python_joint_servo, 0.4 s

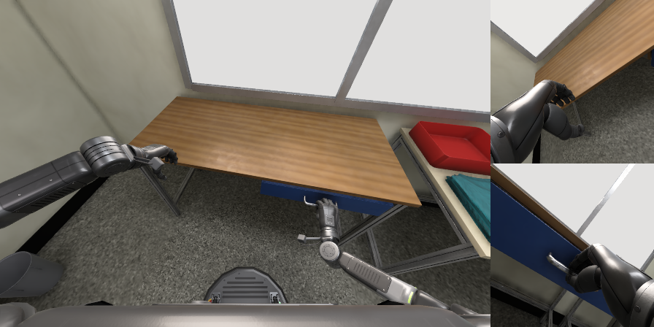R joints -3 45 -49 90 103 57 -53, 415 -333 758, 72 -17 -67, 66 -14 74, 0, tips 15 41 123, 21 53 125, 4 54 124, -12 58 121, -28 56 109. L joints 50 71 -56 124 50 -61 44, 439 272 993, 8 -2 -100, -97 21 -8, 56, tips 15 -11 125, 21 -82 125, 4 -83 126, -13 -83 121, -27 -85 109. Torso joints 357. Base. Head 0 49. Camera 70 1 1446, 66 0 -75, 0 -100 0
right.servo_j([-0.044, 0.794, -0.848, 1.575, 1.801, 0.987, -0.917])
right.gripper.move(0.000)
right.move_thumb(0.015, 0.041, 0.123)
right.move_index(0.021, 0.053, 0.125)
right.move_middle(0.004, 0.054, 0.124)
right.move_ring(-0.012, 0.058, 0.121)
right.move_little(-0.028, 0.056, 0.109)
left.servo_j([0.875, 1.238, -0.976, 2.169, 0.870, -1.058, 0.763])
left.gripper.move(0.056)
left.move_thumb(0.015, -0.011, 0.125)
left.move_index(0.021, -0.082, 0.125)
left.move_middle(0.004, -0.083, 0.126)
left.move_ring(-0.013, -0.083, 0.121)
left.move_little(-0.027, -0.085, 0.109)
torso.move(0.357)
base.move(0.000, 0.000, 0.000)
head.move(-0.001, 0.849)

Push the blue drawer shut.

right.servo_j([-0.024, 0.790, -0.843, 1.554, 1.802, 0.968, -0.898])
right.move_thumb(0.018, 0.065, 0.112)
right.move_index(0.020, 0.040, 0.119)
right.move_middle(0.004, 0.050, 0.122)
right.move_ring(-0.012, 0.057, 0.120)
right.move_little(-0.027, 0.054, 0.109)
left.servo_j([0.875, 1.237, -0.976, 2.169, 0.870, -1.059, 0.763])
